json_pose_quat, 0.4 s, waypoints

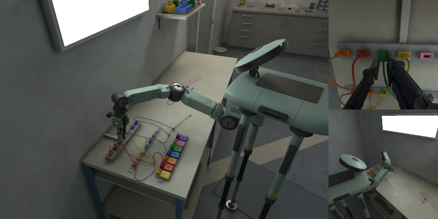R 668 483 945, 3 10 -99, 30 -95 -8, 14. Base. Camera -147 1064 1810, 52 -63 -57, -77 -64 -1
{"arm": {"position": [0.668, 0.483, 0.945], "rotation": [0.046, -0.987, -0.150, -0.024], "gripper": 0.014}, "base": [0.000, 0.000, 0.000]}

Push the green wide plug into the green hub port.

{"arm": {"position": [0.671, 0.487, 0.941], "rotation": [0.000, -0.989, -0.151, -0.003], "gripper": 0.006}, "base": [0.000, 0.000, -0.001]}
